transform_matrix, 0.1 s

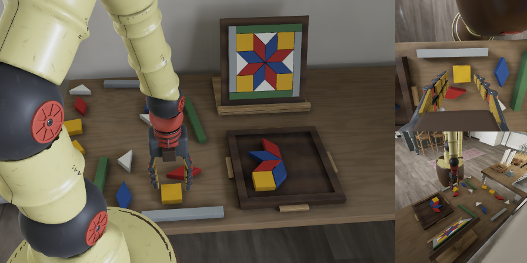R 326 -161 68, -1 -1 -100, -2 100 0, 70. Base. Camera -317 -177 870, 72 -6 -70, -8 -100 0
matrix: -1.000 -0.016 -0.007 0.326 -0.016 1.000 -0.005 -0.161 0.007 -0.005 -1.000 0.068; gripper: 0.070
base: 0.000 0.000 0.000

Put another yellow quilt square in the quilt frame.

matrix: -1.000 -0.016 -0.004 0.326 -0.016 1.000 0.002 -0.158 0.004 0.002 -1.000 0.067
